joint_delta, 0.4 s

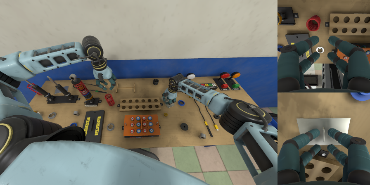R joints 70 11 -97 56 -101 71 4, 544 -70 824, 0 -1 -100, -72 -69 0, 14, tips 18 -15 131, 19 15 131, -19 15 131, -19 -15 131. L joints 96 78 -93 124 -87 91 -23, 388 297 1040, 0 0 -100, 35 -94 0, 16, tips 18 16 131, 19 -16 131, -19 -16 131, -19 16 131. Torso joints 757. Base. Camera 123 25 1447, 55 19 -81, 32 -95 0

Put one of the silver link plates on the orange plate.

R490494498487497487496501t500500500i500501500m500500500r500500500 L500499500499500500500501t500500500i500500499m500500500r500500500 B500500500
